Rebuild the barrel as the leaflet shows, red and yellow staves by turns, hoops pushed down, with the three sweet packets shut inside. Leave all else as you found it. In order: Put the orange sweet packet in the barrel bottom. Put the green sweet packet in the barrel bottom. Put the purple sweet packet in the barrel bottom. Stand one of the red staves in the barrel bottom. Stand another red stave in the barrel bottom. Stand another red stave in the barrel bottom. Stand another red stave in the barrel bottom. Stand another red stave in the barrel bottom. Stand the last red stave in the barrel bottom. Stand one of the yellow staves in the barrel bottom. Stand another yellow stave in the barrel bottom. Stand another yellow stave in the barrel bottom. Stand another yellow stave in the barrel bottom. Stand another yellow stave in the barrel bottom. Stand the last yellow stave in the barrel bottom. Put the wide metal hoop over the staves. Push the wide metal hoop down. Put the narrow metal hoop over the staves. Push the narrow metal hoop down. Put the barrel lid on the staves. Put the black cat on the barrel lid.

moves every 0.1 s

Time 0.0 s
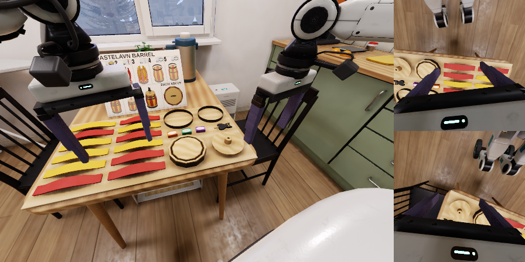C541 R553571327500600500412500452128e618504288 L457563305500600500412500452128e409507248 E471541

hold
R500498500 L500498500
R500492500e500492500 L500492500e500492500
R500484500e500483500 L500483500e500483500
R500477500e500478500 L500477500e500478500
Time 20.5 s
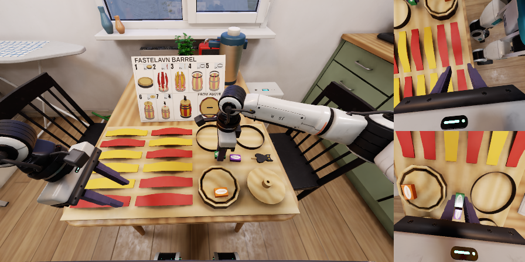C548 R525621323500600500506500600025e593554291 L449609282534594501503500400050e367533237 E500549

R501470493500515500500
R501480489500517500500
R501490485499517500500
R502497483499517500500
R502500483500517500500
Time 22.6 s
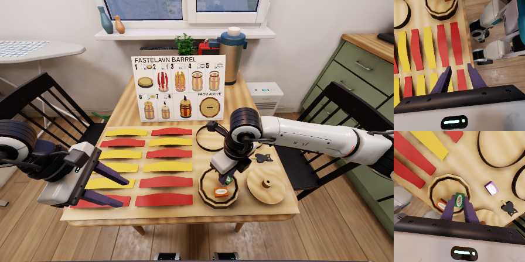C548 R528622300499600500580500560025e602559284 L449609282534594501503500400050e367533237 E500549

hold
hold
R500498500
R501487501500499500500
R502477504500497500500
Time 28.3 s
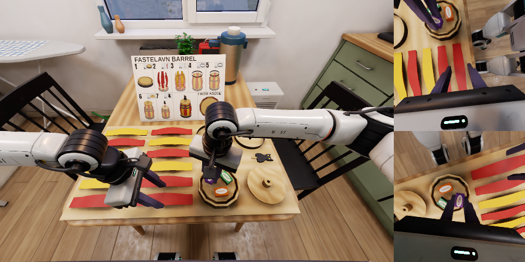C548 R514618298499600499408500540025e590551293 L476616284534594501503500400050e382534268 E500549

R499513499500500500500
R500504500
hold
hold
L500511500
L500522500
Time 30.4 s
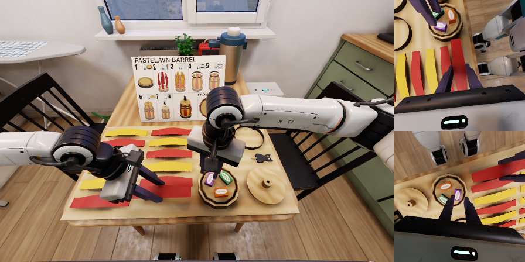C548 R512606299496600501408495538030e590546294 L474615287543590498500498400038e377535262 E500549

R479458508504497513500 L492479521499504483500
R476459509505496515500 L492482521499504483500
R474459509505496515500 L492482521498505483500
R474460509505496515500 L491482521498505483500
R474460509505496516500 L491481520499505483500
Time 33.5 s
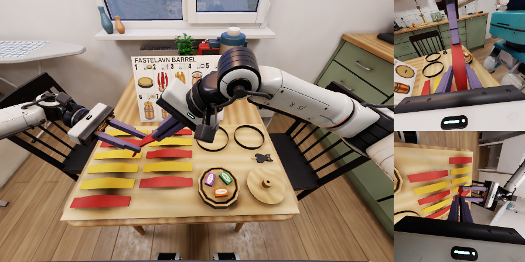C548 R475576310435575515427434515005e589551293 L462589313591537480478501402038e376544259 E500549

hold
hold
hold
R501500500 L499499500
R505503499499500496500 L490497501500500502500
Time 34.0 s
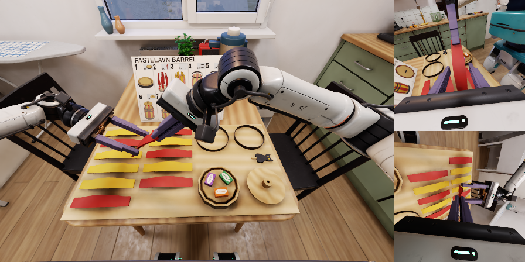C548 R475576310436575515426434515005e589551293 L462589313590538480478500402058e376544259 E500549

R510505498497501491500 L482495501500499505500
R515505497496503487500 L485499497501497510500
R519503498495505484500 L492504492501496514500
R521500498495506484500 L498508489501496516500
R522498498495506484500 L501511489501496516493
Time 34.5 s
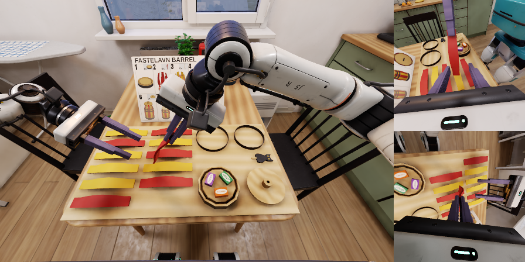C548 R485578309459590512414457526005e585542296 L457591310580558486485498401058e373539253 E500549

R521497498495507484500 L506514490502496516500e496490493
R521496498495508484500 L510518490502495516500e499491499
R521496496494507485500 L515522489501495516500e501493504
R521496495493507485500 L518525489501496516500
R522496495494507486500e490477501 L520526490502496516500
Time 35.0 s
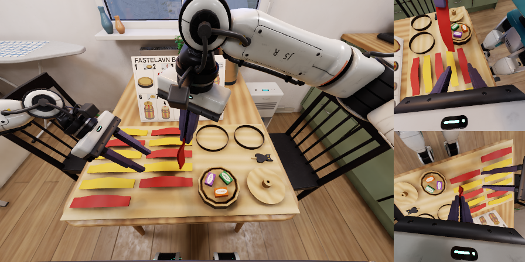C548 R497576307488599504410488542005e577531298 L464603304559580494494497400051e373534253 E500549

R522497493495506487500e497474499 L521527490502496515500
R523501491496504492500e507480497 L521527489501495515500
R522505490498502496500e516486495 L520526490501495515500
R515505493e514493496 L517520492502496513500
R506503496 L511514494502497509500
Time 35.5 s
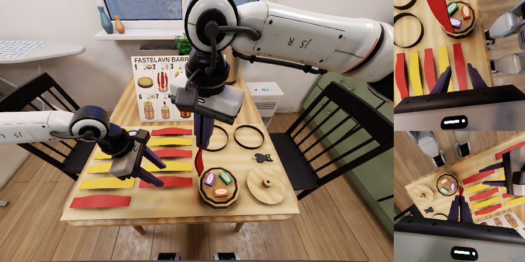C548 R507577303499600501412499547005e581522297 L475616299536593500502500400051e382533269 E500549

L505508498501498505500
R500501500 L501503499
hold
hold
R502502499499500500500 L500510500
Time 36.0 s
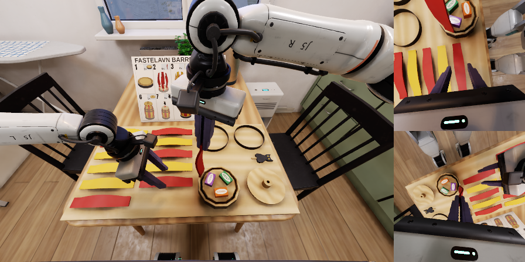C548 R507577303499600500412499547005e582522297 L476618299534594501503500400051e385533273 E500549

R504504498 L501521500499501499500
R504504498 L501524501
R501504499 L500521500
R500507500 L500513500
R500511500
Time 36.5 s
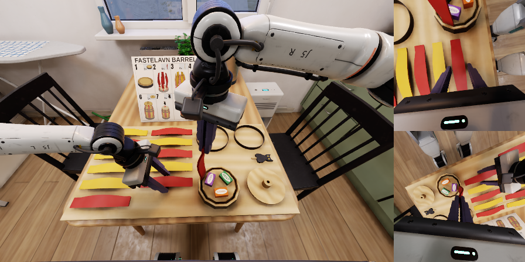C548 R509581302500600499412500547005e583524297 L476628299534594500502499400051e387538274 E500549

R500513500
R500514500
R500509500
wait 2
R500502500500500500519 L500500500500500500460
L500500500500500500460
L500500500500500500460
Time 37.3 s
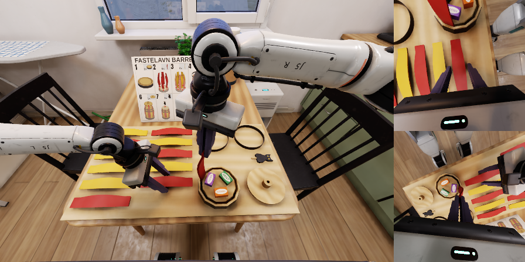C548 R509585302500600500412500547005e583526297 L476628299534594500502499400051e386538274 E500549

hold
L500500500500500500460
L500500500500500500490
R500493500 L500493500500500500490
R500480501 L500481500500500500490
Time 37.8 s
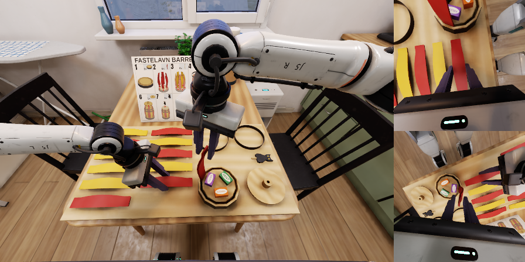C548 R509584302500600500412500547024e583526297 L476626299534594500503499400038e386538273 E500549

R495474502502500503506 L499471503500502497500
R485477503505500509500 L497468506498505492500
R479485504507500513500 L495472509496507488500
R477492506508500515500 L494478511496508486500
R476496506508500515500 L494483512497508485500
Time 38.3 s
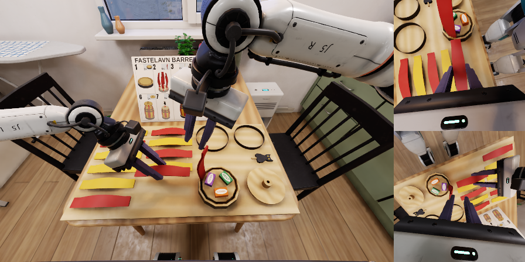C548 R500574304482598509414479546030e586524296 L474611302549587493493496400038e380535266 E500549

R477497506508500515500 L494485512497508485500
R477497505508500516500 L494485512497508486500
R477496505508500516500 L494484511497509486500
R477496505508500515500 L494484511497509486500
R477496506508500515500 L493484511497508486500e505507506
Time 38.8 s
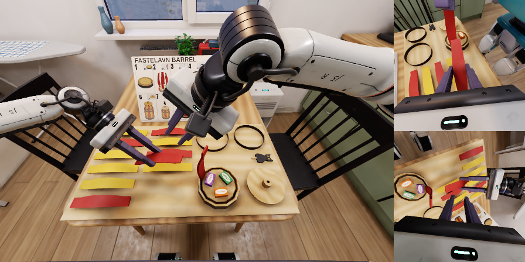C548 R487572307455586524424449541030e591531295 L470602309569569478475494403038e379540265 E500549

R480496505507500514500 L493484511497508486500e507505509
R485497503506499511500 L493483511497508486500
R491498502504500507500 L492483511497509486500
R496499501 L492484511497509486500
L493486510497507487500
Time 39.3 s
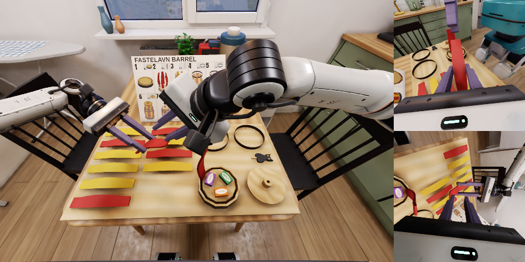C548 R480570309441574531434433535030e593536294 L466592315580547463459498409038e386544272 E500549

L495489507497505490500
L497492504498504494500
hold
hold
hold
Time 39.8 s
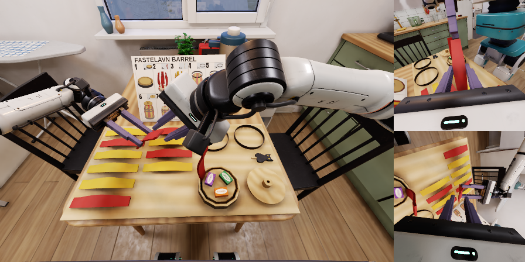C548 R480570309441574531434433535030e593536294 L464589317582537457453500412038e390547276 E500549

hold
R495506502e498500501
R490512505500499500500
R489514505
R491513504
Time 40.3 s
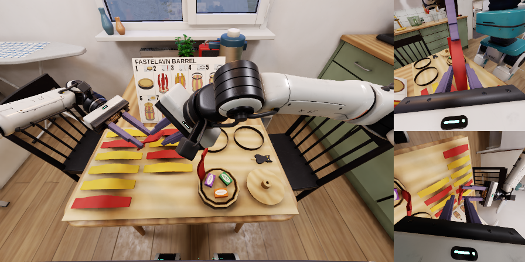C548 R476577310441575530434433535030e591539294 L464591317582537457453500412038e390548276 E500549

R495506503
hold
hold
R500500500501500500470
hold
hold
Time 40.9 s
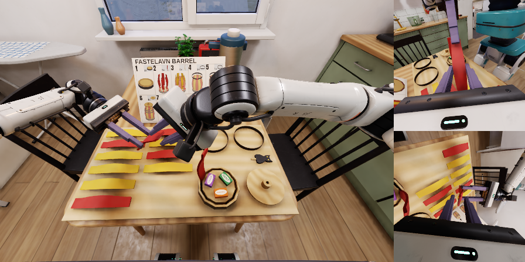C548 R476578311441574531434433534030e590540295 L464591317582537457453500412038e390548276 E500549

hold
hold
hold
hold
hold
L500500500500500499520
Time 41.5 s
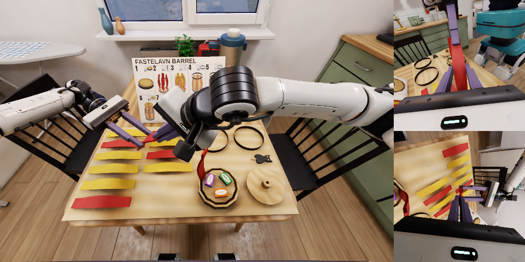C548 R476578311441574531434433534005e590540295 L464591317582538457454500411038e390548276 E500549

hold
L499500500500500500500
hold
L500500500
hold
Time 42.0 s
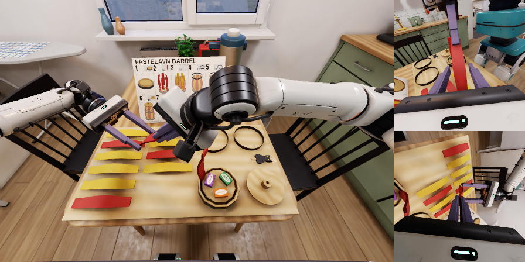C548 R476578311441574531434433534005e590540295 L464591317582537457454500411058e390548276 E500549

R500500499499500500500 L499499501
R504502497497500496500 L490497506501499502500
R509505497496501492500 L483495511501497505500
R515505502494505490500 L485499510502494510500
R519504508493509489500 L492505508503492514500
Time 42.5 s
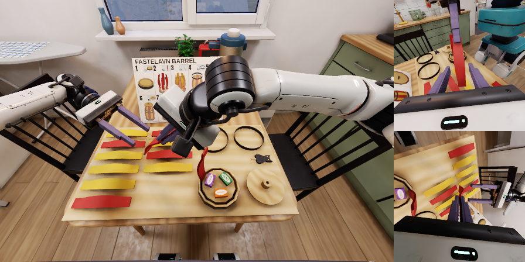C548 R480580311450582528429442541005e588537296 L459590321581545462458498409058e388545275 E500549

R521500513494512491500 L497508507504491515500
R521499516495515492500 L501511506504491515492
R522498516495516493500 L505514505504491516500
R522498514494515493500 L508517506504491516500
R523498512494515494500 L512521506503491515500
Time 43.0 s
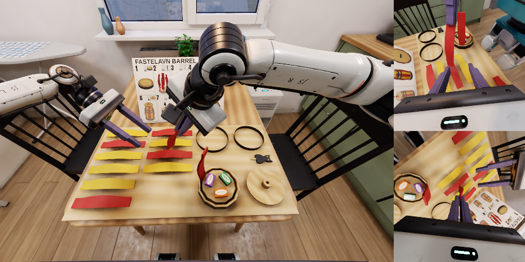C548 R491579319471591528436459565005e585531297 L460597324569570479476495403058e384538270 E500549

R523498510494516494500 L516525506503491515500
R524498508493516494500 L518527506504491515500
R523499505493515495500 L519527506504491515500
R523498503493515496500 L519526506504490515500
R523498501492515496500 L519525505504491515500
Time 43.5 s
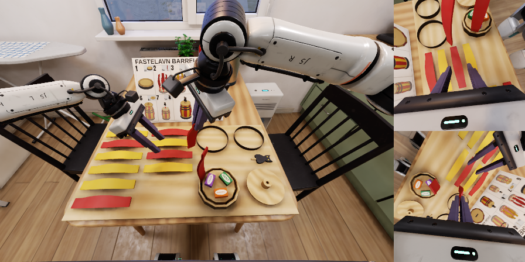C548 R504578322488597522455475586005e586527296 L470612328548588495494497400050e389535276 E500549

R522498499492515496500 L515521504503492513500e519491518
R521498498492516497500e501500499 L511516503502494509500e517492514
R520497496492516497500e506495497 L505508502502497505500
R519497494492515498500
R517498491492514498500
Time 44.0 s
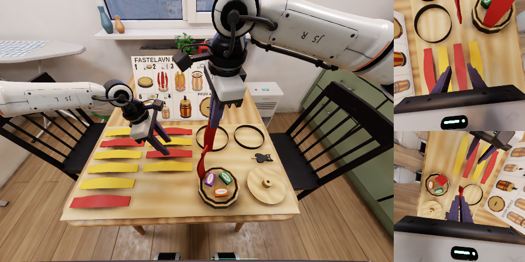C548 R516575321498600508482491598005e588524295 L475617329534594502503501400050e396531283 E500549

R516500488492513498500e509494496 L500501500
R511502483495509499500e510491495
R505504479498504500500e508495496
R502504484499501500500e507499497
R500503493
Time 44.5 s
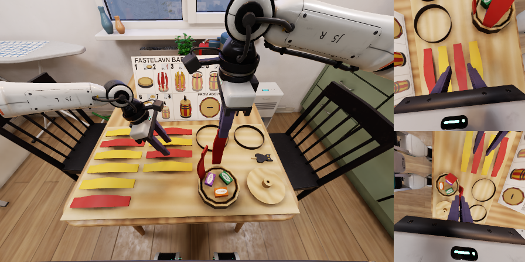C548 R521576312500600501496499600005e593521293 L475617329534594502503501400050e396531283 E500549

R500502498
hold
hold
R500502498500501500500 L500511499499500500500
R500505496 L500521499
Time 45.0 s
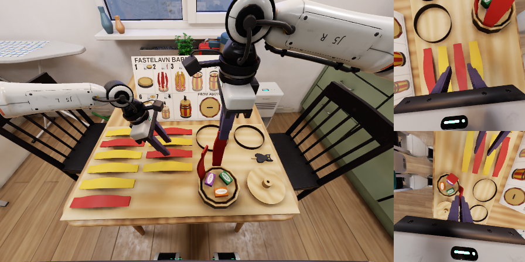C548 R521577311500600500497500600005e593522293 L475619329534594501503500400050e396532283 E500549

R500505497 L500524499
R500505499 L500521499
R500507500 L500513499
R500510500
R500513500
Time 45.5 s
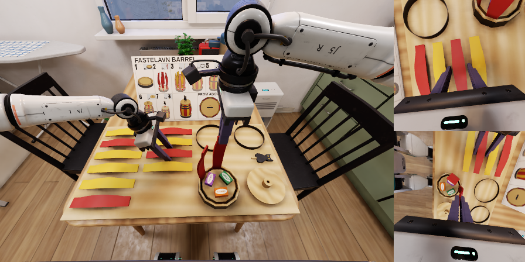C548 R521581310500600500497500600005e594523293 L475627329534594501503500400050e398536284 E500549

R500515500 L500500500
R500509500
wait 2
R500503500500500500519 L500501500500500500460
L500500500500500500460
L500500500500500500460
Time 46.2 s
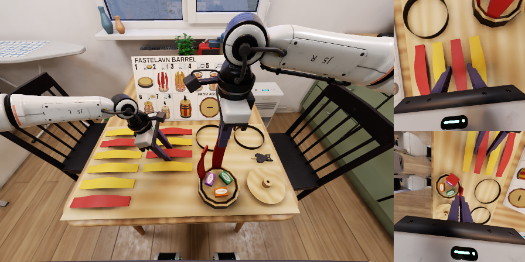C548 R521584310500600500497500600005e594525293 L475628329534594501503500400050e398536284 E500549

hold
hold
L500500500499500500490
R500492500 L500492500499500500490
R500478500 L500478500500500500490
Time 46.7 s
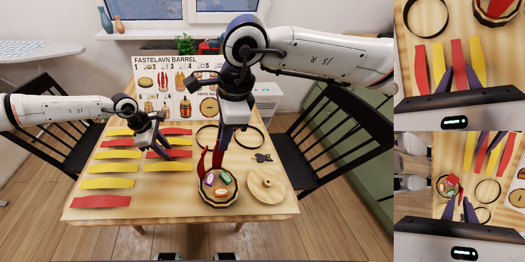C548 R521584310500600500497500600024e594525293 L475626328534594500503499400038e398536284 E500549

R495472500498503502506 L498467497502498496500
R487474502495509504500 L496466491503495490500
R482482503494514506500 L494471488503493485500
R481488504494515507500 L494478488503492484500
R481492504493515508500 L494481487503492484500
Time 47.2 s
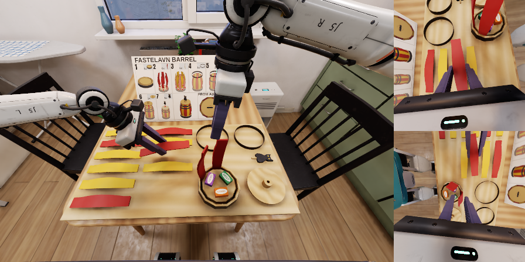C548 R514572311491599493515509598030e591521294 L473610324551585510514503401038e383533270 E500549

R481493504493515508500 L494482487504492484500
R481493504493515507500 L493482487504492483500
R480493504493515507500 L492482487504492483500
R480494504493515507500 L493482487504493484500
R480496504493515507500 L493481487504493484500
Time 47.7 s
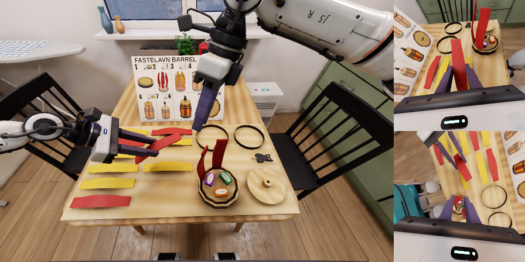C548 R503568314474595484540526588030e588523295 L469600317572564526530505405038e370537247 E500549

R481498504492514507500 L492481487504492483500
R481500504490514506500 L492481487504492483500
R481501503489513506500 L492483488503493485500
R481503504490513505500 L494486491503495489500
R481504504489513505500 L496491495502497493500
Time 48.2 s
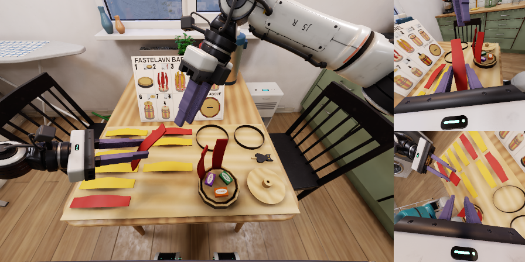C548 R493568316458588476557546567030e584528297 L464590310582540541544501410038e366536227 E500549

R481503504489513505500 L498496498501498496500
R481503505489513505500 L500499500
R481503505489513505500
R483503504490512505500
R487502503493509504500
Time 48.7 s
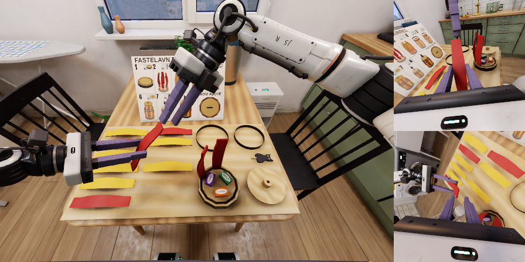C548 R482570318444577470566564540030e581534298 L464589310583537543546500411038e366535226 E500549

R492502502495506503500
R496500501
hold
R500500500
hold
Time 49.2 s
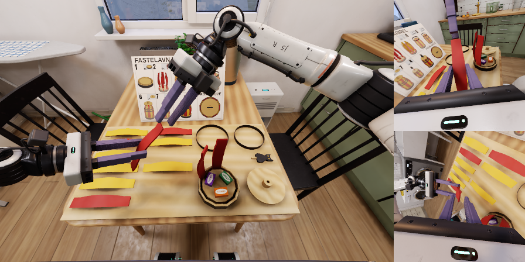C548 R480570318440574469566567534030e581536298 L464589310583537543546500411038e366535226 E500549

R498504499
R493509496
R490513494
R489513495500500499500
R492509496
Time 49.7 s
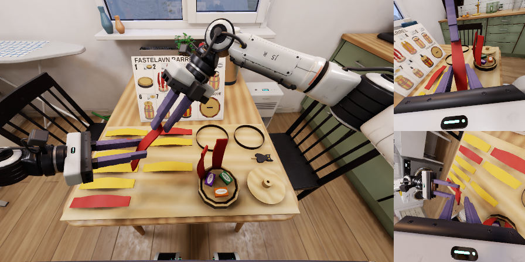C548 R476576316441575469567566534030e579538298 L464589310583537543546500411038e366535226 E500549

R497504498501500500500
hold
hold
R500500501500500500470
hold
